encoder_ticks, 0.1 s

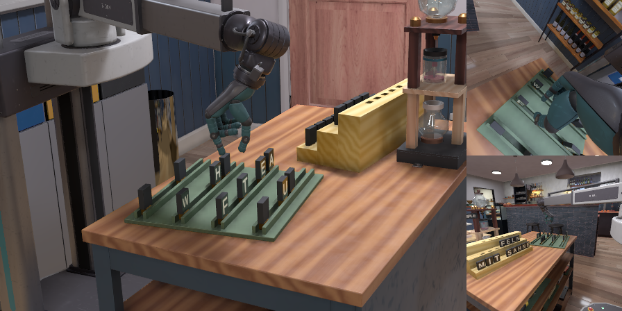R joints 28 88 292 -22 -106 138, 664 -411 163, 18 -4 -98, -96 -23 -17, 11, tips 15 26 121, 16 67 123, 7 36 87, -8 31 78, -18 32 70. Torso joints 700. Camera 1322 -1745 664, -42 85 -33, 90 42 -5
2367,3053,292,1802,843,3615,11,15,26,121,16,67,123,7,36,87,-8,31,78,-18,32,70,700

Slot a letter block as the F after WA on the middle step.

2395,3029,312,1823,847,3688,11,15,27,121,15,64,122,6,37,87,-9,31,78,-18,32,71,699
